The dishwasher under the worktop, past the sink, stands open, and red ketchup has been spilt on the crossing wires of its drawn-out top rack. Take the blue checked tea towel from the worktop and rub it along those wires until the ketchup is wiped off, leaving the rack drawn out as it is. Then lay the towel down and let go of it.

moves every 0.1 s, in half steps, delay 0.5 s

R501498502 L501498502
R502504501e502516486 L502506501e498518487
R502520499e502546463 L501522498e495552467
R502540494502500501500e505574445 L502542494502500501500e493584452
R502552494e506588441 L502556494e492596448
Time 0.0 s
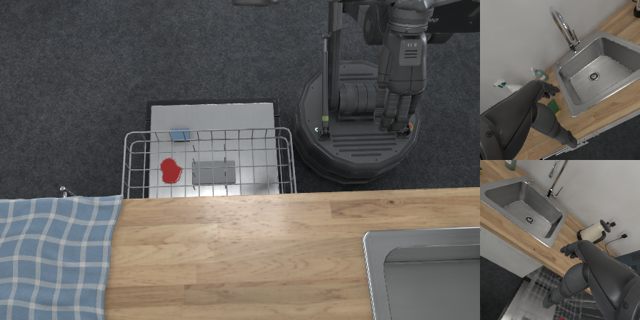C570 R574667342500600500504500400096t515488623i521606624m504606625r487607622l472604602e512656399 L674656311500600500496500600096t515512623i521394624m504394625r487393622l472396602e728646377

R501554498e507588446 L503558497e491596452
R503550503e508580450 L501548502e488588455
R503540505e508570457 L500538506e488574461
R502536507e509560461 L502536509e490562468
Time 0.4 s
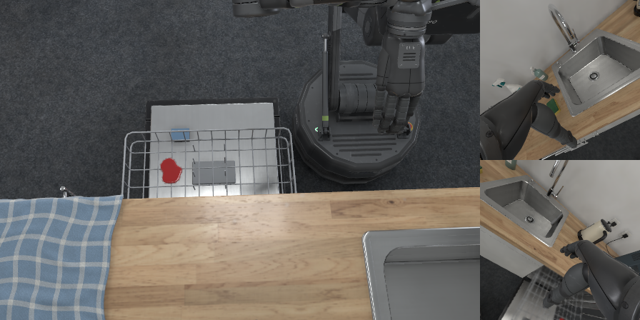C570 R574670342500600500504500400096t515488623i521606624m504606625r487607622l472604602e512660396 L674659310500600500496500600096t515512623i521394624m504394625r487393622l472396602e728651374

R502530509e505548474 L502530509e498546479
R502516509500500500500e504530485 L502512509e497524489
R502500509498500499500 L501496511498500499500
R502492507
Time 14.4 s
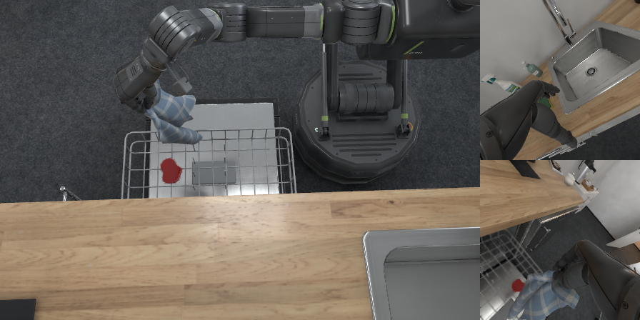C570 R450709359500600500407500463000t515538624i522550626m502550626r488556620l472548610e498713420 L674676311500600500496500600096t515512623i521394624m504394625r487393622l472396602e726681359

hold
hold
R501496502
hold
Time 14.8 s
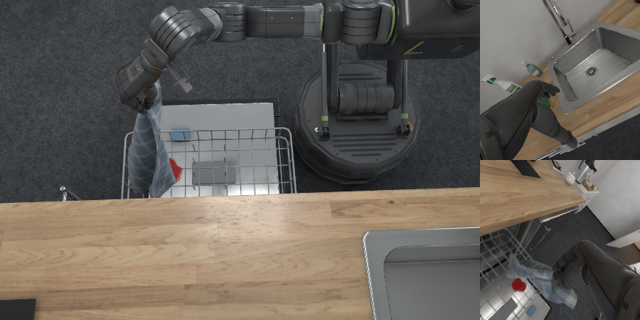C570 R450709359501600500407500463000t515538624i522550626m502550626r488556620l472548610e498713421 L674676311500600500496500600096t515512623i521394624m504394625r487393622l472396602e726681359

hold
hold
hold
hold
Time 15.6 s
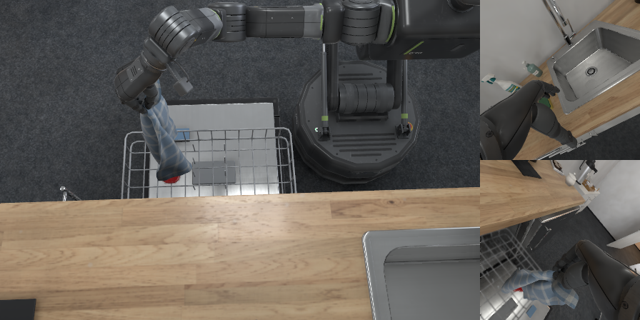C570 R451709359501600500407500463000t515538624i522550626m502550626r488556620l472548610e498713421 L674676311500600500496500600096t515512623i521394624m504394625r487393622l472396602e726681359

hold
hold
hold
hold
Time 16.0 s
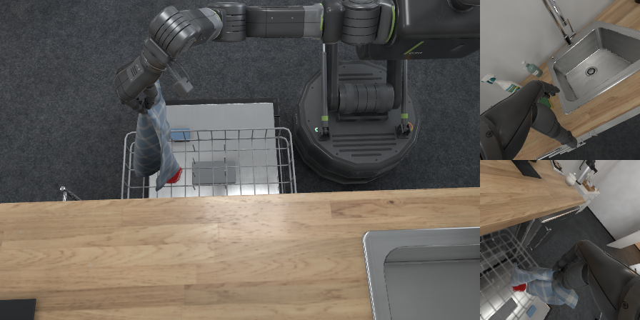C570 R451709359501600500407500463000t515538624i522550626m502550626r488556620l472548610e498713421 L674676311500600500496500600096t515512623i521394624m504394625r487393622l472396602e726681359

hold
hold
hold
hold
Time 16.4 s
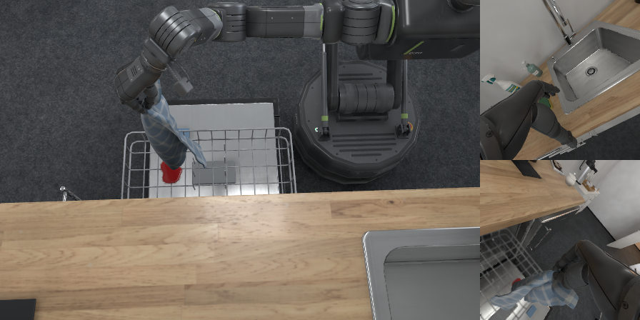C570 R451709359501600500407500463000t515538624i522550626m502550626r488556620l472548610e498713421 L674676311500600500496500600096t515512623i521394624m504394625r487393622l472396602e726681359

hold
hold
hold
hold
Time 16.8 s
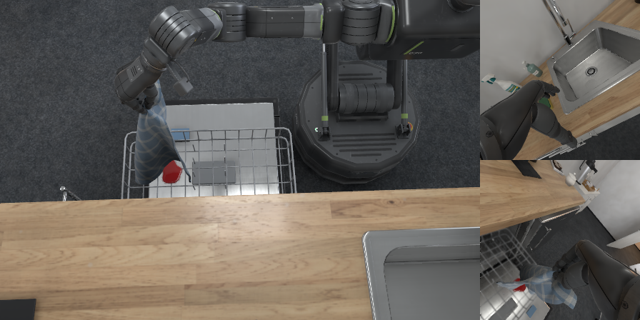C570 R451709359501600500407500463000t515538624i522550626m502550626r488556620l472548610e498713421 L674676311500600500496500600096t515512623i521394624m504394625r487393622l472396602e726681359

hold
hold
hold
hold
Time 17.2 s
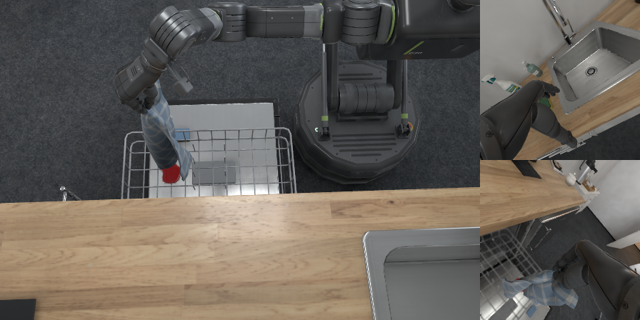C570 R451709359501600500407500463000t515538624i522550626m502550626r488556620l472548610e498713421 L674676311500600500496500600096t515512623i521394624m504394625r487393622l472396602e726681359

hold
hold
hold
hold
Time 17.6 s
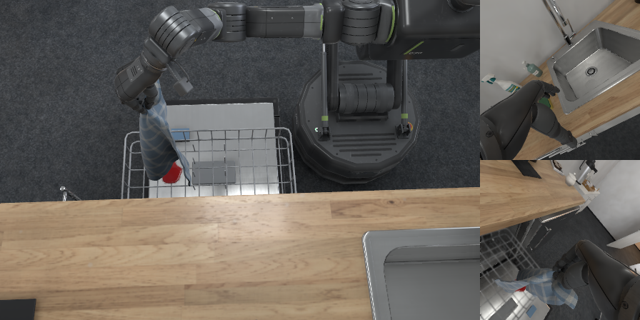C570 R451709359501600500407500463000t515538624i522550626m502550626r488556620l472548610e498713421 L674676311500600500496500600096t515512623i521394624m504394625r487393622l472396602e726681359

hold
hold
hold
hold
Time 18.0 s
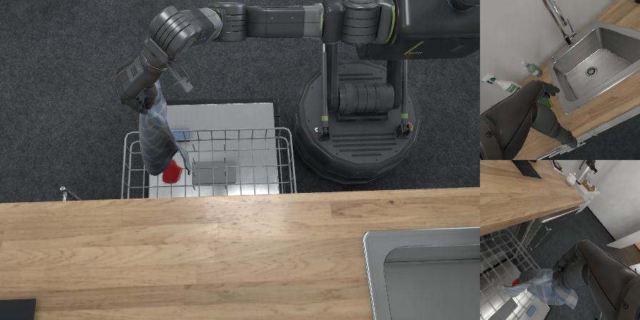C570 R451709359501600500407500463000t515538624i522550626m502550626r488556620l472548610e498713421 L674676311500600500496500600096t515512623i521394624m504394625r487393622l472396602e726681359

hold
hold
hold
hold
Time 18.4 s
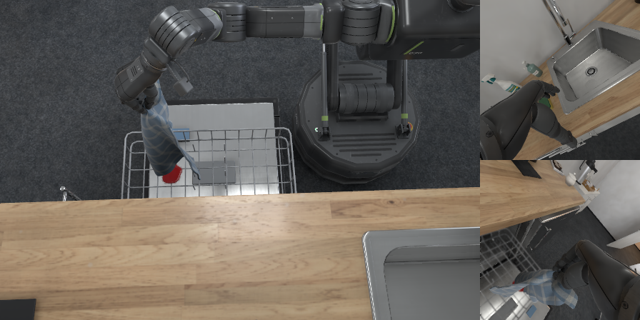C570 R451709359501600500407500463000t515538624i522550626m502550626r488556620l472548610e498713421 L674676311500600500496500600096t515512623i521394624m504394625r487393622l472396602e726681359

hold
hold
hold
hold
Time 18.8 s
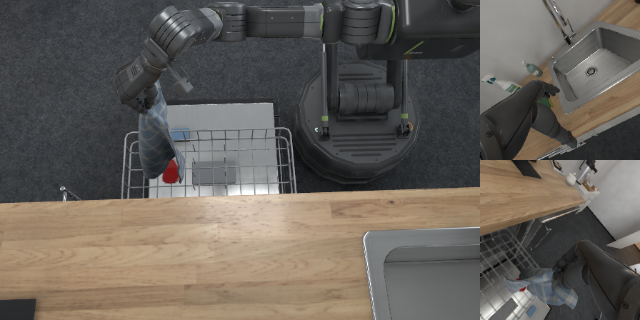C570 R451709359501600500407500463000t515538624i522550626m502550626r488556620l472548610e498713421 L674676311500600500496500600096t515512623i521394624m504394625r487393622l472396602e726681359

hold
hold
hold
hold
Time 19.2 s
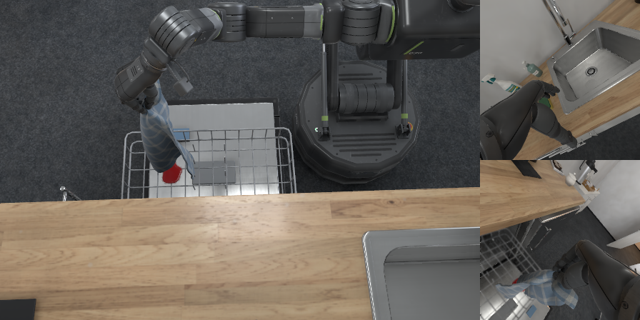C570 R451709359501600500407500463000t515538624i522550626m502550626r488556620l472548610e498713421 L674676311500600500496500600096t515512623i521394624m504394625r487393622l472396602e726681359

hold
hold
hold
hold
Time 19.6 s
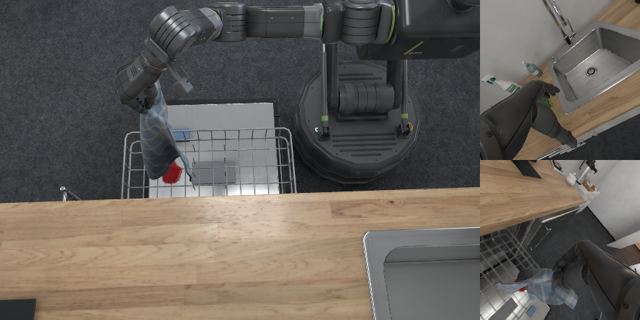C570 R451709359501600500407500463000t515538624i522550626m502550626r488556620l472548610e498713421 L674676311500600500496500600096t515512623i521394624m504394625r487393622l472396602e726681359

hold
hold
hold
hold
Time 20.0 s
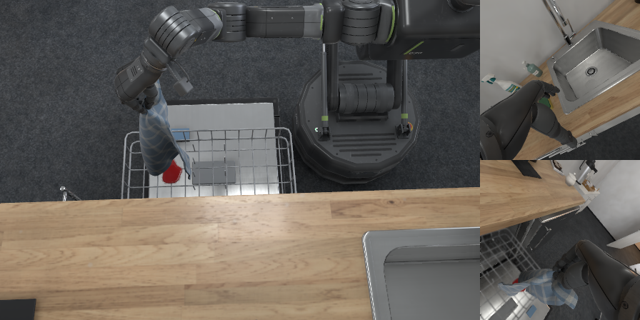C570 R451709359501600500407500463000t515538624i522550626m502550626r488556620l472548610e498713421 L674676311500600500496500600096t515512623i521394624m504394625r487393622l472396602e726681359

hold
hold
hold
R501518502
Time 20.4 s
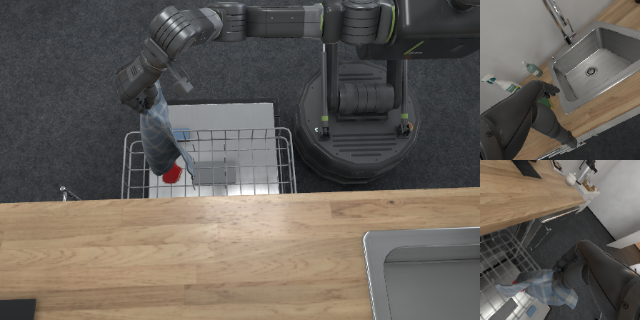C570 R451709359501600500407500463000t515538624i522550626m502550626r488556620l472548610e498713421 L674676311500600500496500600096t515512623i521394624m504394625r487393622l472396602e726681359

R501544502
R501570504e504532537
R501582502e505536539
R503594503e508536544 L501498502
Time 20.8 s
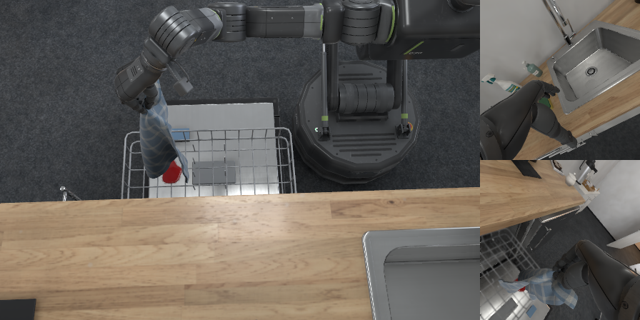C570 R451709359501600500407500463000t515538624i522550626m502550626r488556620l472548610e498713421 L674676311500600500496500600096t515512623i521394624m504394625r487393622l472396602e726681359

R504600501e508530546
R503602503e510528545
R501608502e510526538
R502604501e510522532
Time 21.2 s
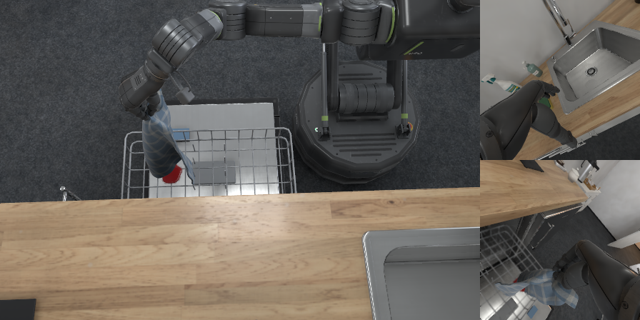C570 R450721359500600500407500463000t515538624i522550626m502550626r488556620l472548610e498717425 L674676311500600500496500600096t515512623i521394624m504394625r487393622l472396602e726681359

R501606502e509518527
R503604503499498502500e508514523
R503606505e507514519
R501604502e505514510
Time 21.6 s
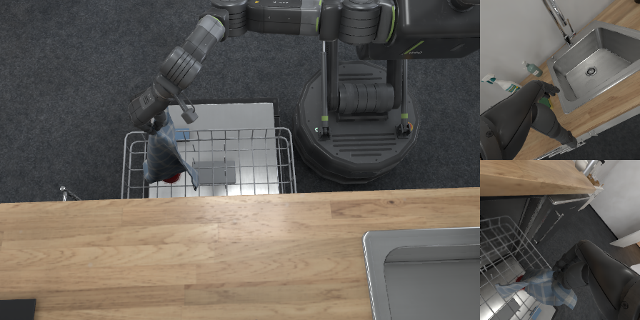C570 R451742359500600500407500463000t515538624i522550626m502550626r488556620l472548610e499724435 L673676311500600500496500600096t515512623i521394624m504394625r487393622l472396602e726681359

R501604502e503512503
R502602501e499502496
R501604502e497500489
R501594502e493488481
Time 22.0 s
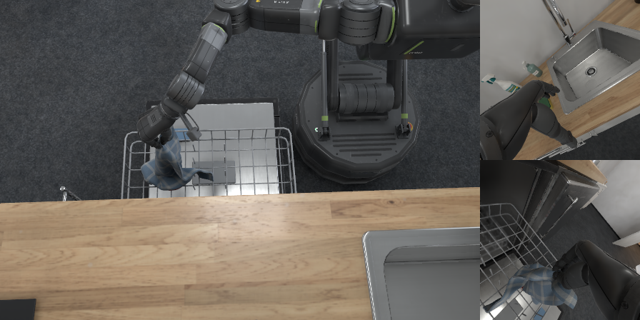C570 R451766359500600500407500462000t515538624i522550626m502550626r488556620l472548610e501728441 L673676311500600500496500600096t515512623i521394624m504394625r487393622l472396602e726681359

R501584502e489470474
R501572502e486460463
R501560502e486462454
R502544501e489468457
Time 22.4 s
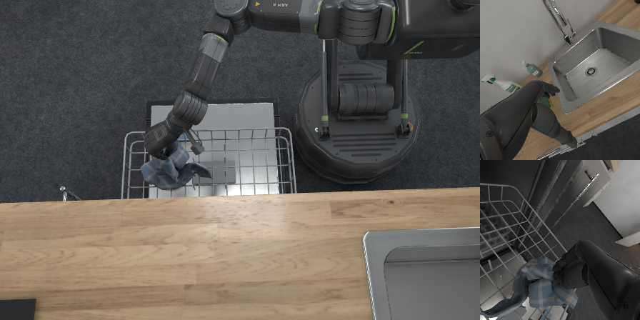C570 R451789359500600500408500462000t515538624i522550626m502550626r488556620l472548610e502730442 L673676311500600500496500600096t515512623i521394624m504394625r487393622l472396602e726681359

R501532502e492478462
R501522502e496486472
R501514502e496490478
R501508502
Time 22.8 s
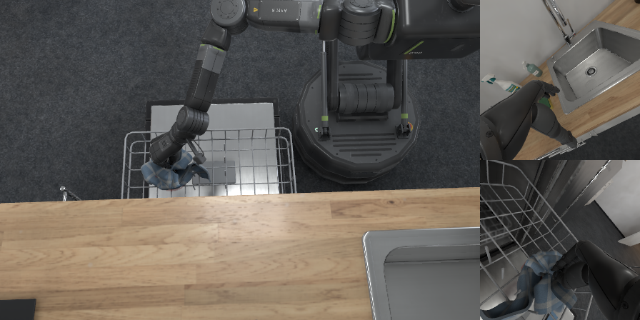C570 R451806359500600500408500462000t515538624i522550626m502550626r488556620l472548610e500725437 L673676311500600500496500600096t515512623i521394624m504394625r487393622l472396602e726681359

hold
hold
hold
hold
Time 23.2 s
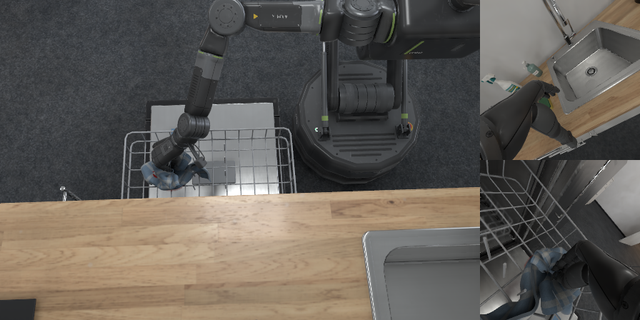C570 R451813359500600500407500462000t515538624i522550626m502550626r488556620l472548610e498720430 L674676311500600500496500600096t515512623i521394624m504394625r487393622l472396602e726681359

hold
hold
hold
hold
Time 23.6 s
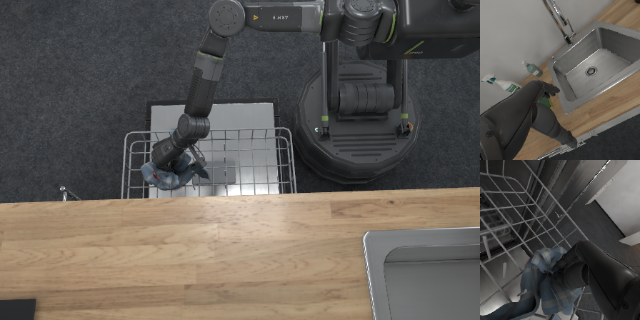C570 R451813359500600500407500462000t515538624i522550626m502550626r488556620l472548610e498719428 L674676311500600500496500600096t515512623i521394624m504394625r487393622l472396602e726681359

R499502502
R495502503
R493502502
R493502502
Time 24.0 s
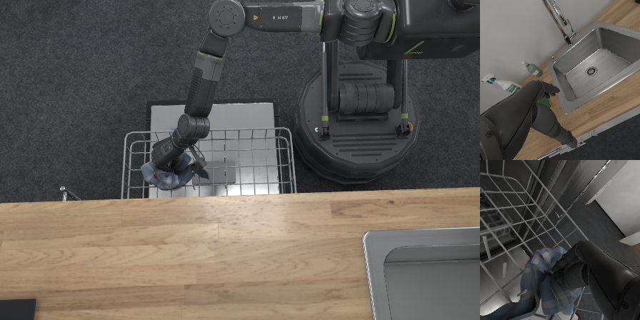C570 R451813359500600500407500462000t515538624i522550626m502550626r488556620l472548610e498719428 L674676311500600500496500600096t515512623i521394624m504394625r487393622l472396602e726681359

R493500504
R495500505
R503502503
R512502501
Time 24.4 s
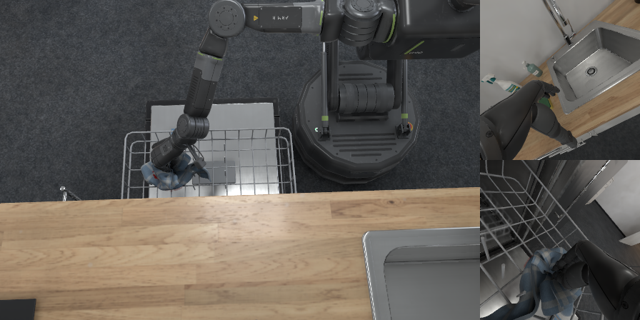C570 R450813359500600500407500462000t515538624i522550626m502550626r488556620l472548610e498719428 L674676311500600500496500600096t515512623i521394624m504394625r487393622l472396602e725681359

R516502502
R518502503
R518502501
R516500501
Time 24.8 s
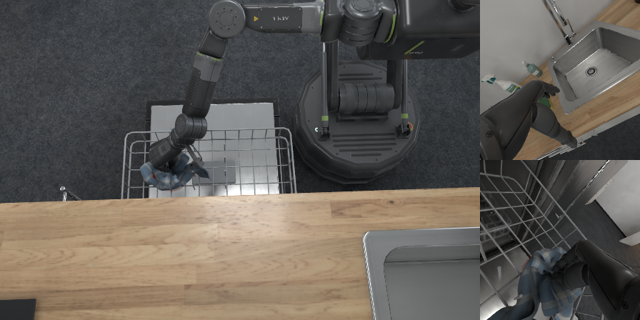C570 R449813359500600500407500462000t515538624i522550626m502550626r488556620l472548610e498719427 L674676311500600500496500600096t515512623i521394624m504394625r487393622l472396602e725681359

R504502499
R490502499
R484502498
R482500499
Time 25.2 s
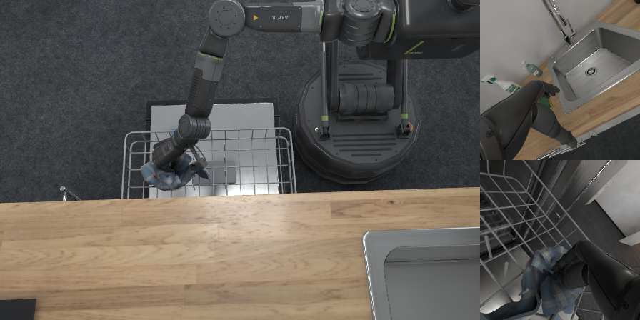C570 R452814359500600500407500462000t515538624i522550626m502550626r488556620l472548610e498719428 L673676311500600500496500600096t515512623i521394624m504394625r487393622l472396602e725681359

R482502499
R485502500
R500502500 L501498502
R515500500
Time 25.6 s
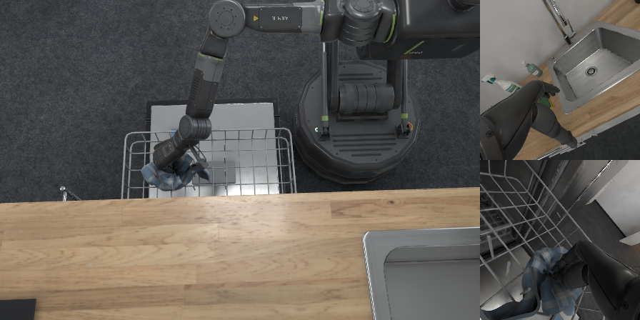C570 R451814358500600500407500462000t515538624i522550626m502550626r488556620l472548610e498719427 L674676311500600500496500600096t515512623i521394624m504394625r487393622l472396602e726681359

R523500500
R527502499
R529502500
R523502500
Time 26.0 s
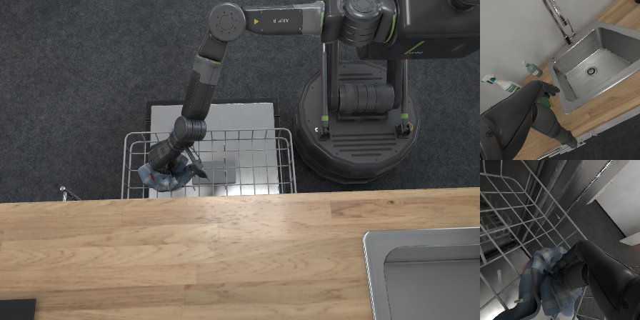C570 R448814357500600500407500462000t515538624i522550626m502550626r488556620l472548610e498718424 L674676311500600500496500600096t515512623i521394624m504394625r487393622l472396602e725681359

R502502499
R484502498
R476502497
R471502498
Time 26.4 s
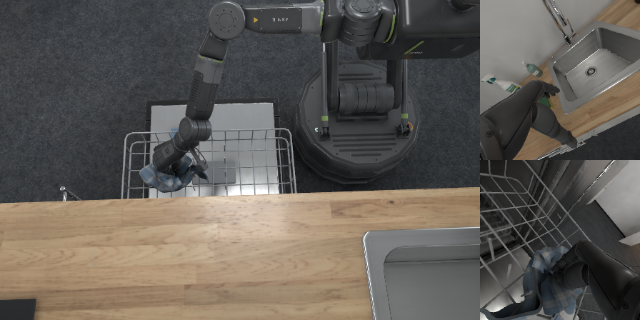C570 R452814357500600500407500462000t515538624i522550626m502550626r488556620l472548610e498719426 L674676311500600500496500600096t515512623i521394624m504394625r487393622l472396602e726681359

R470500497
R476500497
R500502500
R523502500
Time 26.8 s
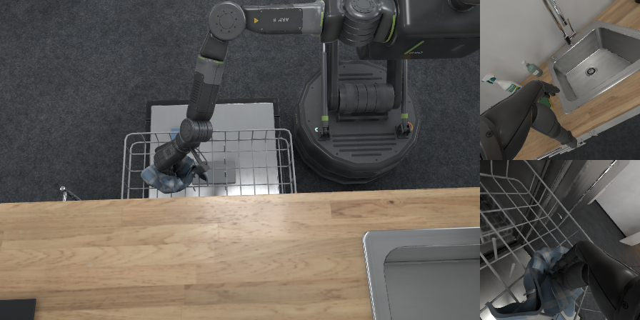C570 R452814356500600500407500462000t515538624i522550626m502550626r488556620l472548610e498718425 L674676311500600500496500600096t515512623i521394624m504394625r487393622l472396602e726681359

R534500499
R538500498
R538502498
R530502498
